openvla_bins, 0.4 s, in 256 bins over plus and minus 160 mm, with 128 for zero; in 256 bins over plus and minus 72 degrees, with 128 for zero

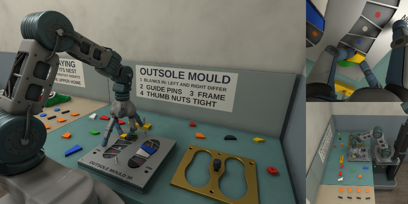R -123 138 799, 0 94 34, -78 -22 59, 24, tips 0 -21 158, 106 0 151, 0 22 157, -107 0 151. Base. Camera 450, 0 -94 -34

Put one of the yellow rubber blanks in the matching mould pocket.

128 128 129 128 128 128 53 128 124 128 127 128 128 128 133 128 129 128 129 128 128 128
